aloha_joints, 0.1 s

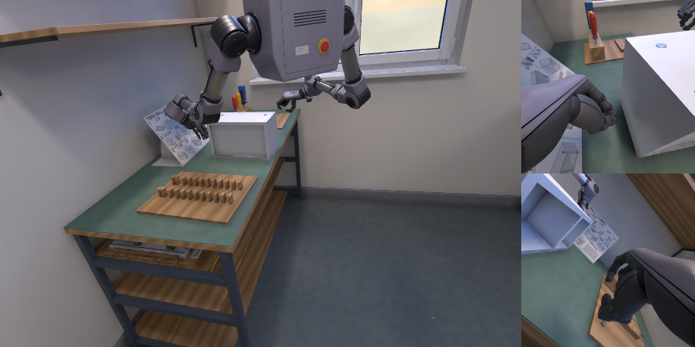R joints -2 25 106 73 -53 -62, 502 -243 944, 42 29 -86, 49 73 48, 12, tips 16 26 108, 22 64 109, 5 44 74, -11 40 66, -27 37 59. L joints 32 10 64 50 -88 -31, 555 220 902, -37 -33 -87, -77 63 9, 0, tips 15 -41 124, 21 -52 126, 5 -50 125, -11 -51 122, -29 -52 110. Torso joints 559. Base. Camera -891 624 1417, 80 -38 -47, -48 -87 -11
[0.555, 0.180, 1.120, 0.869, -1.534, -0.534, 0.00, 0.015, -0.041, 0.124, 0.021, -0.052, 0.126, 0.005, -0.050, 0.125, -0.011, -0.051, 0.122, -0.029, -0.052, 0.110, -0.034, 0.433, 1.853, 1.271, -0.931, -1.079, 0.13, 0.016, 0.026, 0.108, 0.022, 0.064, 0.109, 0.005, 0.044, 0.074, -0.011, 0.040, 0.066, -0.027, 0.037, 0.059, 0.559, 0.000, 0.000, 0.000]

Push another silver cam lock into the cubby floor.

[0.553, 0.180, 1.122, 0.870, -1.536, -0.533, 0.00, 0.015, -0.044, 0.123, 0.021, -0.048, 0.125, 0.005, -0.049, 0.124, -0.012, -0.052, 0.122, -0.029, -0.052, 0.110, -0.004, 0.420, 1.835, 1.221, -0.956, -1.042, 0.14, 0.016, 0.027, 0.109, 0.023, 0.066, 0.109, 0.005, 0.044, 0.074, -0.011, 0.041, 0.066, -0.027, 0.037, 0.059, 0.559, 0.000, 0.000, 0.000]
